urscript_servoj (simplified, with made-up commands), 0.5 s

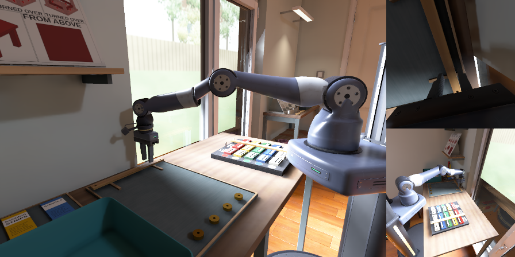R joints 23 89 13 0 79 -66, 694 -267 52, 0 0 -100, 69 -73 0, 34. Torso joints 578. Base. Camera 603 597 395, -12 -96 -24, -99 13 -1
servoj([0.3971, 1.5457, 0.2236, -0.0046, 1.3725, -1.1546])
rq_move(176)
set_torso([0.578])
set_base([0.000, 0.000, 0.0000])

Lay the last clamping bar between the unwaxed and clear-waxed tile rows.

servoj([0.3981, 1.5388, 0.2398, -0.0042, 1.3615, -1.1545])
set_base([0.000, 0.000, 0.0004])
